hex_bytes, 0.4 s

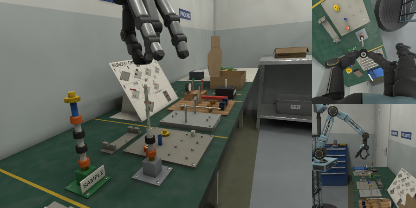R -30 11 460, 3 100 -4, 56 -5 -83, 21, tips 0 -25 176, 30 97 176, 0 20 177, -30 103 174. Camera 1079, -2 27 96, 100 7 0

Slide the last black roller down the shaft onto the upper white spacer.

7F67FB881800800800F58800800800800800800800800800800800800
